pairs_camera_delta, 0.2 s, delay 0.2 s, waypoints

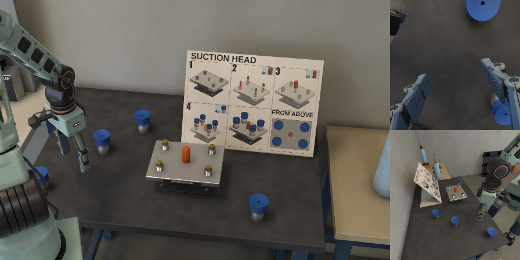R -338 75 1451, 0 74 67, -70 -48 53, 82. Base. Camera 1930, 0 -77 -64

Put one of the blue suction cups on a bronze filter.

position x=-88 y=+13 z=+3 rotation rx=-2.6 ry=-37.2 rz=-32.8 | base forward=+0 left=+0 turn_left=+0.0
